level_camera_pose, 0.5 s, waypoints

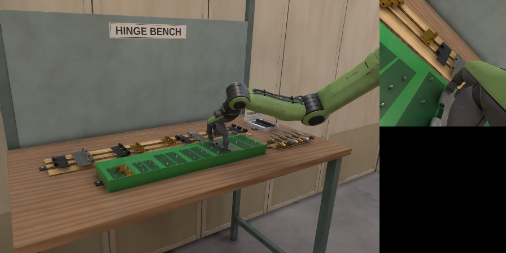R 112 377 1026, 14 99 9, -52 -1 85, 44, tips 16 7 124, 16 87 126, 6 45 62, -10 44 56. Base. Camera 431, 1 29 96, 100 -2 0
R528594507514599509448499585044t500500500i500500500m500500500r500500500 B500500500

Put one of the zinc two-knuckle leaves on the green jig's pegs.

R528594507514599509448499585049t500496500i500504500
